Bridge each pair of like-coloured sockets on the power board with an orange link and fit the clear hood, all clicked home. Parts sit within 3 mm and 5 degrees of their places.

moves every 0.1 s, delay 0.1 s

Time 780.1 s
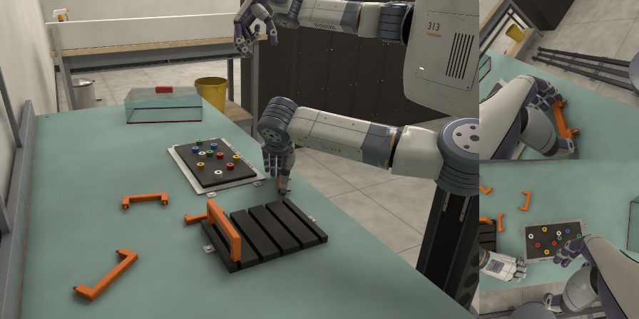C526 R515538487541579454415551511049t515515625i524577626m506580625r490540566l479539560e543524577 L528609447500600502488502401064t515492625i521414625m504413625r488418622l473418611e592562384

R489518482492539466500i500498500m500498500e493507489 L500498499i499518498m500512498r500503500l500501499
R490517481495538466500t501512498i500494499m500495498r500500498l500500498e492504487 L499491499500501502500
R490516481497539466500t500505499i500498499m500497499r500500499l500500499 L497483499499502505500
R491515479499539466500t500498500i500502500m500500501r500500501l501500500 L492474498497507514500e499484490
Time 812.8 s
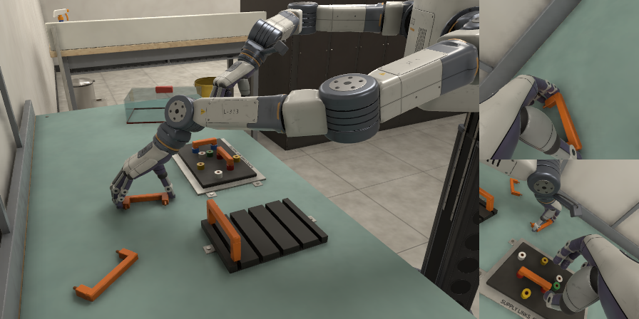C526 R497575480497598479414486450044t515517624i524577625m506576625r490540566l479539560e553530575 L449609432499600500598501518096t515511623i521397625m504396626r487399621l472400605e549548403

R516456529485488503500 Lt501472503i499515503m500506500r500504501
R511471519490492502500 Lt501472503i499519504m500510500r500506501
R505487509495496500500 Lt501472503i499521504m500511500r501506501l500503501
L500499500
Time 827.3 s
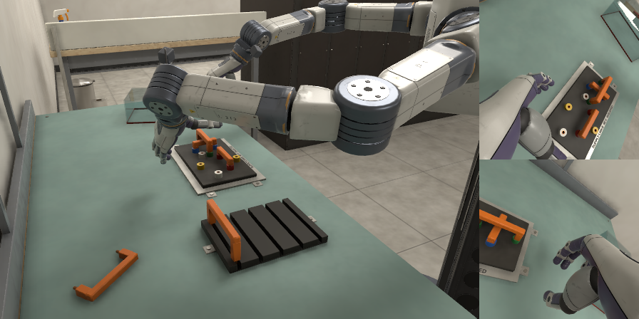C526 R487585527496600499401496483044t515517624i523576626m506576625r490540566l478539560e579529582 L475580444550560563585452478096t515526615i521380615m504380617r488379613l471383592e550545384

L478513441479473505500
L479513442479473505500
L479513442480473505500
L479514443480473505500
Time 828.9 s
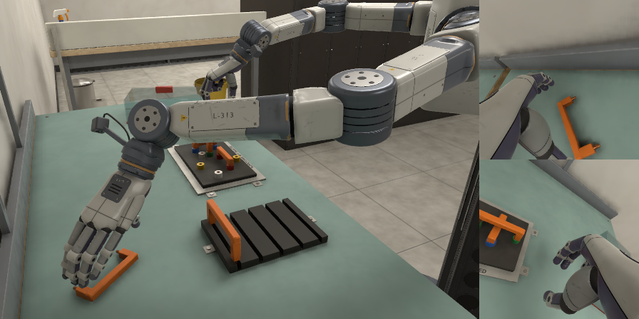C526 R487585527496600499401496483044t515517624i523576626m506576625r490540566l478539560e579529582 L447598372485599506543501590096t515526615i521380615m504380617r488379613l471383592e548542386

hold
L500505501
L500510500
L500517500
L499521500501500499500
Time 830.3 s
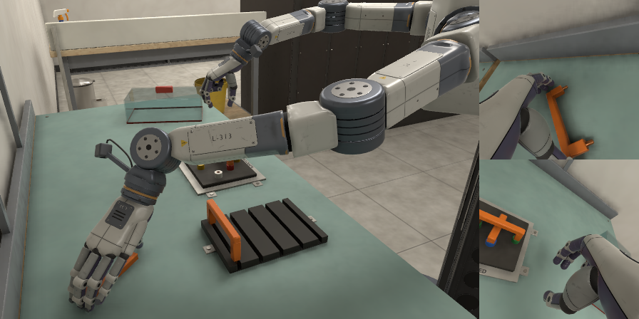C526 R487585527496600499401496483044t515517624i523576626m506576625r490540566l478539560e579529582 L447610372486599506544500590096t515526615i521380615m504380617r488379613l471383592e547547390

R501498502490509495500 Lt500488508m500512508
R502496504481518490500 Li500512507m500511506r500511507l501510508
R503494505473525486500 Lt501493503i500503502
R503494506468531483500 Lt501491503m500503500r500504501
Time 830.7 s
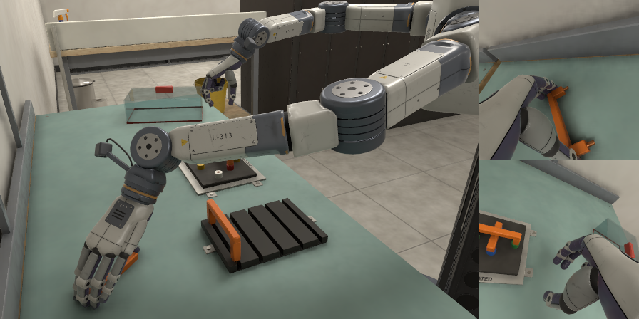C526 R488584528503598482400503500044t515517624i523576626m506576625r490540566l478539560e580530583 L447609372486599506543501590096t515517621i521389622m504389624r488391621l472394601e547547390

R503495506467532481500 Lt500480505i500508502m500505500
R504495505467533479500 Lt500470506i499515504m500508501
R506495505467533478500 Lt500468505i499517504m500510501l499499500
R506495505468534476500 L499501500i499517505m500510502
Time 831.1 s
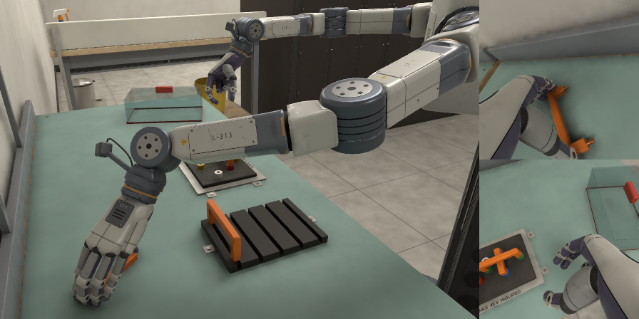C526 R490581528510578438413537533044t515517624i523576626m506576625r490540566l478539560e582535586 L447609372486599506544500590096t515514622i521389621m504389623r488394621l473397603e547547390

R507495504469533475500 L500500500500501500500i500518505
R506495503471532474500 L500493503499503500500t500471505m501511502e502493494
R507496502472532473500 L502485508499507498500
R508495501472531471500 L506478521497517495500
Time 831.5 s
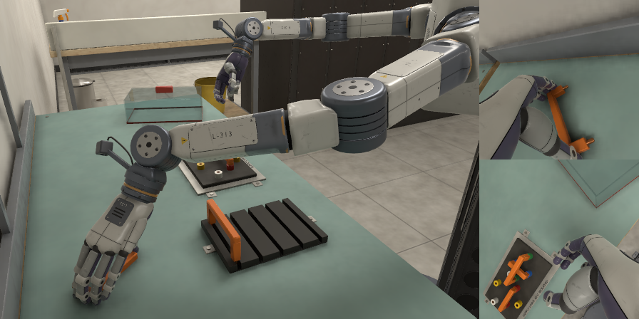C526 R492578529496545411451577541044t515517624i523576626m506576625r490540566l478539560e585540590 L447608373487599506546500589096t515513623i521388621m504388623r488394622l472396603e547546389

R510494502472531470500 L511476536495529492500
R509493501473529469500 L514478549492540490500
R509494500473529467500 L516481557491547488500
R508493500473527466500 L517484559489549489500
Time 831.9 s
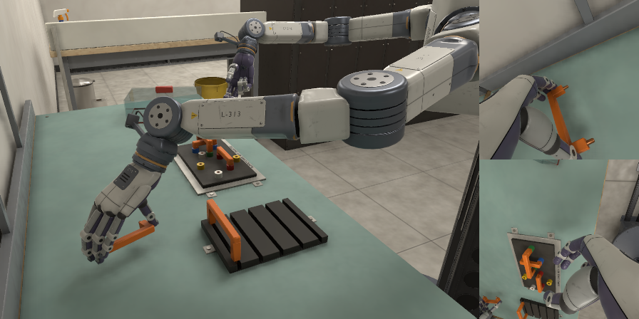C526 R494574529470518406502598518044t515517624i523576626m506576625r490540566l478539560e588544593 L451600388500600501578500563096t515513623i522388621m504388623r488394622l472396603e551542383

R509493500473527464500 L518485560488550490500e504490494
R509492500474525463500 L519485560487550492500
R509491499474523462500 L520486560487550493500t500472504i499519505
R508491498474521461500 L520486560486550495500
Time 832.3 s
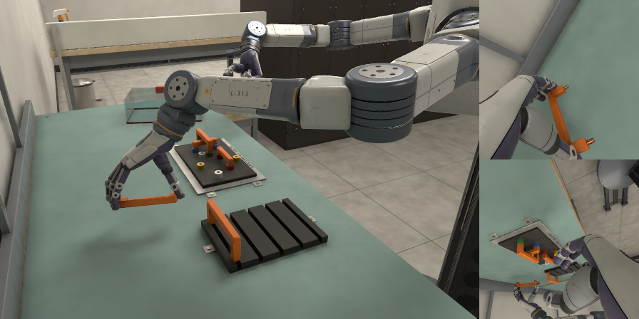C526 R497571529444508418547585476044t515517624i523576626m506576625r490540566l478539560e591547596 L459594410507598481600493501096t515513623i522388621m504388623r488394622l472396603e553538380

R507490499474519461500e505504504 L520486558485550497500
R506490499474517460500 L521486558485550499500
R506489500474515459500 L522487558484550500500
R506489500474513457500 L522487557484550501500e490495512
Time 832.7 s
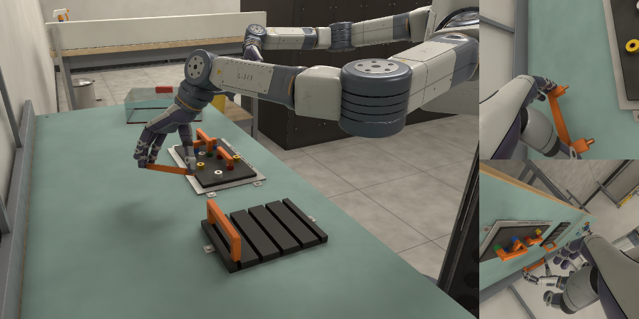C526 R499567529430517430570536438044t515517624i523576626m506576625r490540566l478539560e593549597 L466588432491592461579483441096t515513623i522389621m504388623r488394622l472396603e551537382

R505489501474511458500 L521487555484549502500e489492513
R505489501474509459500 L522487554484549503500
R504491501475506462500 L522487553484549504500
R503492501480504470500 L522487553485549505500t501473505i498520505
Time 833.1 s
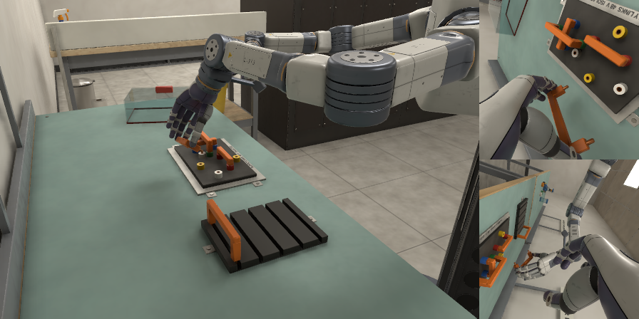C526 R501564529435533432563473427044t515517624i523576626m506576625r490540566l478539560e593552597 L473583454460581458527467410096t515513623i522389621m505388623r488394622l472396603e547535387

R502495500487502480500 L522487553486549506500
R501498500494501490500 L521487552486550507500
L521487551486550508500e487493523
L520487550487550508500e487490524
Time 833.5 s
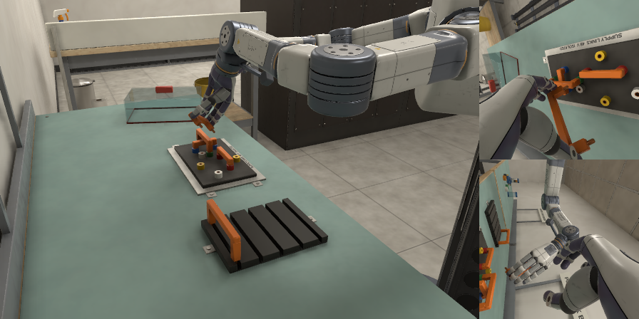C526 R502562530442537428551447432044t515517624i523576626m506576625r490540566l478539560e594554596 L480577476432570480471449419096t515514622i521389621m504389623r488394622l472396603e542534394

L519487550487550508500
R501500500500500500500 L518487549488550509500
L517486550489550509500t500473505i499519505m500511502
R500500500 L516486549490549508500
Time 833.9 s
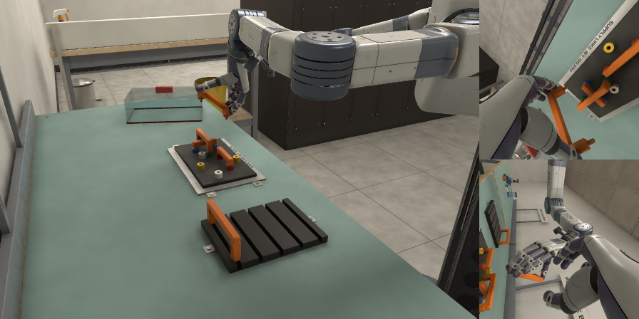C526 R502562529442537428551447432044t515517624i523576626m506576625r490540566l478539560e594554597 L487572497424561520436433462096t515514622i521389621m504389623r488394622l472396603e536530405

L515487547491546507500
L511490536494535506500
L507493525496524504500e496493520
L503496512498512502500
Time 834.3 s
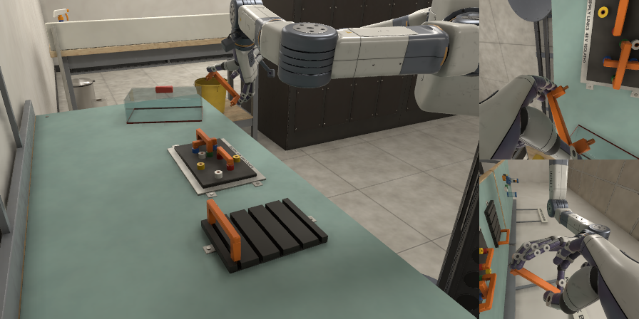C526 R502562530442537428550447432044t515517624i523576626m506576625r490540566l478539560e594554596 L492568515439559552434425507096t515514622i521389621m504389623r488394622l472396603e532529418

hold
Lt499474505
L500500499
hold
B501499503
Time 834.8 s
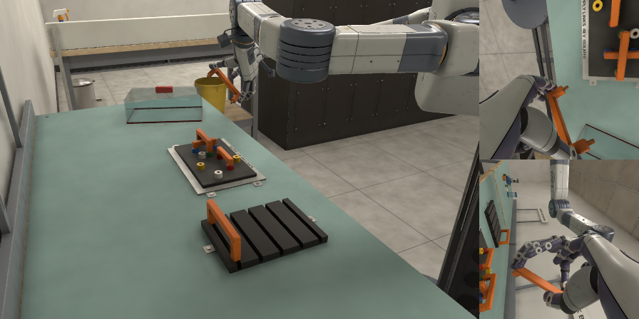C526 R502562529442537428550447432044t515517624i523576626m506576625r490540566l478539560e594554596 L493567517442559555435425513096t515514622i521389621m504389623r488394622l472396603e531527421

B502498511
B504496522
B506494535
B508491546
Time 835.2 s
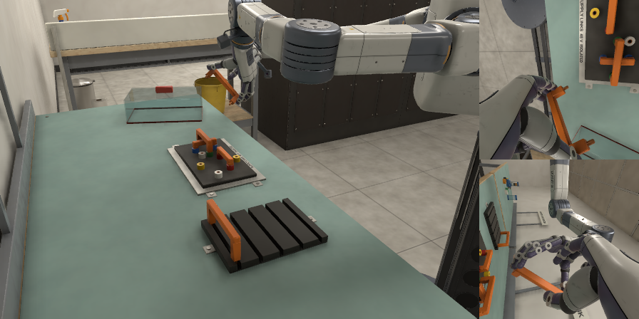C526 R500562525445537425553447434044t515517624i523576626m506576625r490540566l478539560e590554596 L491567512439559553435425510096t515514622i521389621m504389623r488394622l472396603e533527418

B510488556
B512486564
B512485571
B512483577
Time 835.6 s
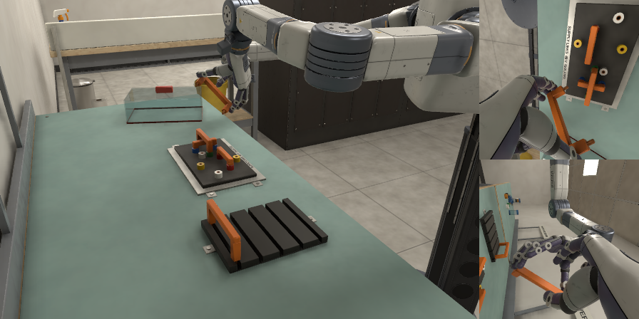C526 R492562505458537417564447444044t515517624i523576626m506576625r490540566l478539560e571554590 L486567490431559542434425499096t515514622i521389621m504389623r488394622l472396603e542527406

Lt499474505i500520505 B511481580
B511479582
B510479581
B508480578
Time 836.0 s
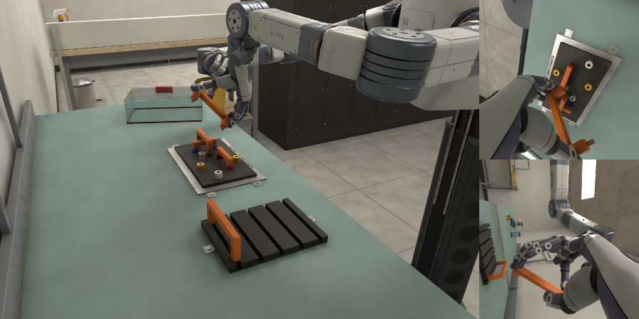C526 R490562476479537410575447461044t515517624i523576626m506576625r490540566l478539560e546554578 L487567461423559525436425483096t514514622i522390622m504389623r488394622l472396603e561527392

B506481574
B504482568
Lt500475505i499520505 B503484561
B503486551
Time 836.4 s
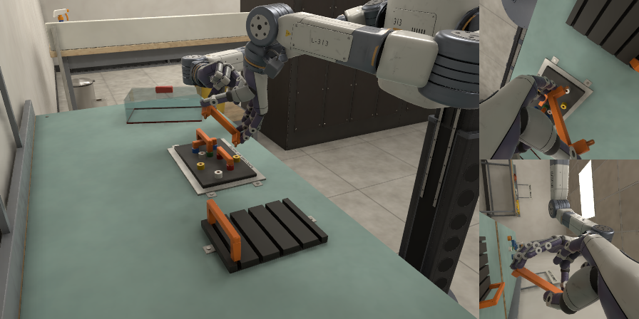C526 R495562452498537407582447477044t515517624i523576626m506576625r490540566l478539560e528554563 L495567437420559508441425470096t514514622i522390622m504389623r488394622l472396603e582527385

B501489541
B500492530
B500496518
Lt501475505
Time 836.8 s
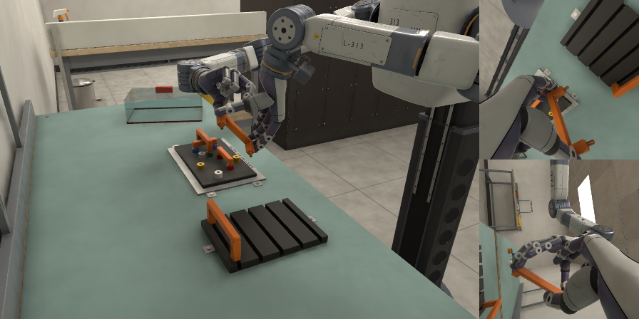C526 R500562440508537408584447486044t515517624i523576626m506576625r490540566l478539560e520554553 L502567425420559499445425464096t514514622i522390622m504390623r488394622l472396603e596527383

hold
hold
hold
hold
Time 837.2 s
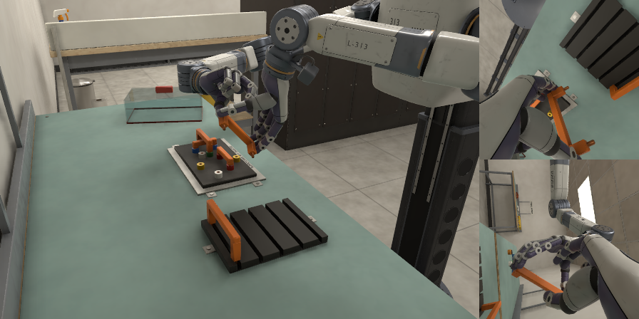C526 R500562440509537408584447487044t515517624i523576626m506576625r490540566l478539560e519554552 L503567425420559499445425464096t514515622i522390622m504390624r488394622l472396603e597527383

hold
R500501496t500505500i500495500m500496501
R500504491
R501507484500500499500t499505500i500495500m500495500
R501509479t499505500i500494500m500494500
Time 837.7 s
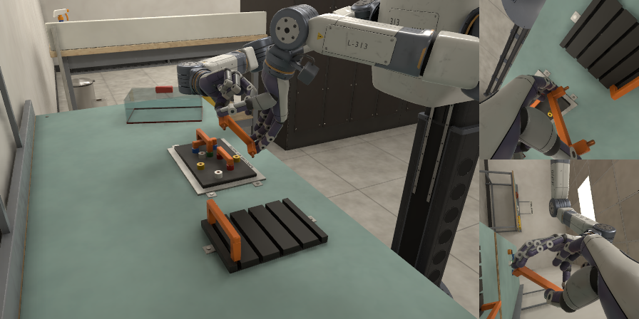C526 R500563438509537408584447487036t516521625i523572626m506572626r490540566l478539560e519554550 L503567425420559499445425464096t514515622i522390622m504390624r488394622l472396603e597527383

R502508478500500499500t500504500i500495500m500494500
R502507481t500505500i500494500m500495500 Lt502475505i498519504
R501505487t500505500i500494500m500494500
R500504492t500505500i500494500m500495500
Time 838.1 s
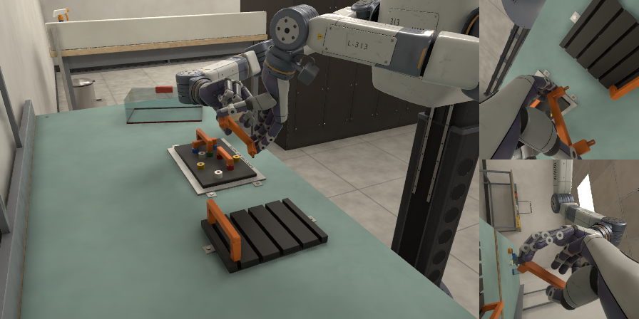C526 R501566430509537408583446487024t515526625i523565626m506565626r490540566l478539560e520555542 L503567424420559499445425464096t515515622i521391622m504390624r488394622l472396603e597527383

Rt500505500i500494500m500494500
Rt500505500i500494500m500494500
Rt500505500i500499500m500494500
R500500500t500505500i500500499m500500499 Lt499474505m500509501
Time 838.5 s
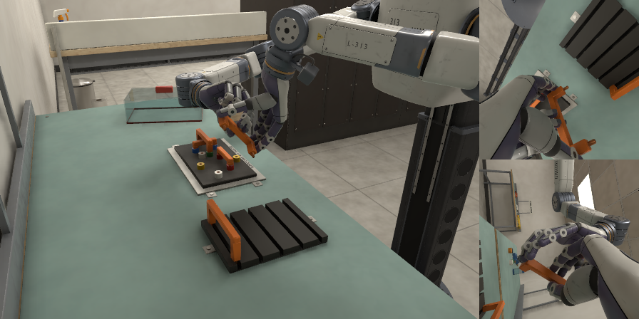C526 R501567428509537408583446487012t515532625i524559626m506559626r490540566l478539560e521555539 L503567424420559499445425464096t516515622i521391622m504391624r488394622l472396603e597527383

Rt501511496i499492497m500494496l501500499
Rt504531485i497480492m499483490r500500497l501501498
Rt507546470i494472486m498474484l501500497
Rt508550465i493470484m498473483r500500497l501500497 Lt498474505i500519504
Rr500500497
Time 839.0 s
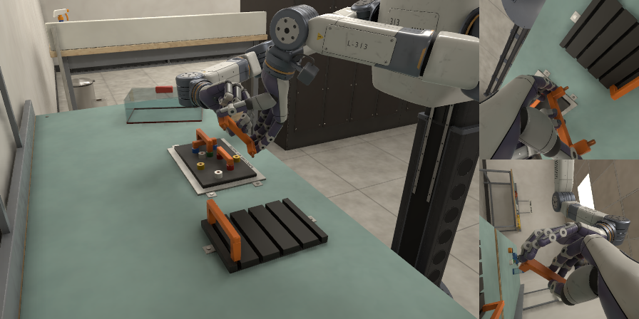C526 R501567428509537408583446487007t516535624i525557625m506558625r490540564l479539558e521555539 L503567425420559499445425464096t516515622i520391622m504391624r488394622l472396603e597527383

Rr500500497l501500498
Rm498473483r500500497l500500498
Rr500500497l500500498 Lt499487504i500509503m500504501
L501499500t501500500i499500500m500501500
